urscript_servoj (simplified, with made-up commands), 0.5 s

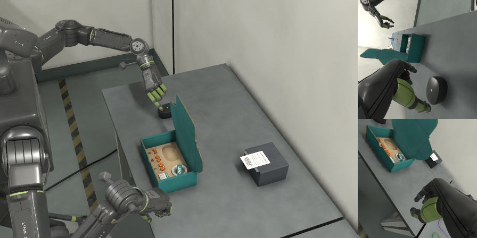R joints -11 58 35 128 78 -89 -5, 347 -369 134, 0 0 -100, 90 44 0, 7, tips 15 31 124, 15 62 125, 6 44 74, -10 40 66, -21 39 59. L joints 77 55 -84 88 124 -52 -105, 535 183 84, 50 -23 -84, 38 93 -3, 60, tips 15 4 125, 15 -98 126, 6 -44 74, -10 -40 66, -21 -39 60. Torso joints 368. Base. Camera 194 -1085 1165, 23 71 -67, 95 -31 0
right: servoj([-0.1908, 1.0054, 0.6119, 2.2373, 1.3696, -1.5457, -0.0875])
right: rq_move(237)
right: set_thumb([0.015, 0.031, 0.124])
right: set_index([0.015, 0.062, 0.125])
right: set_middle([0.006, 0.044, 0.074])
right: set_ring([-0.010, 0.040, 0.066])
right: set_little([-0.021, 0.039, 0.059])
left: servoj([1.3442, 0.9514, -1.4740, 1.5422, 2.1564, -0.9142, -1.8376])
left: rq_move(96)
left: set_thumb([0.015, 0.004, 0.125])
left: set_index([0.015, -0.098, 0.126])
left: set_middle([0.006, -0.044, 0.074])
left: set_ring([-0.010, -0.040, 0.066])
left: set_little([-0.021, -0.039, 0.060])
set_torso([0.368])
set_base([0.000, 0.000, 0.0000])

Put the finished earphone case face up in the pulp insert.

right: set_middle([0.006, 0.044, 0.075])
right: set_little([-0.021, 0.039, 0.060])
left: servoj([1.2842, 0.8143, -1.3885, 1.2246, 2.3121, -1.2451, -2.3516])
left: rq_move(97)
left: set_ring([-0.010, -0.040, 0.065])
left: set_little([-0.021, -0.039, 0.059])
set_base([0.000, 0.000, 0.0001])
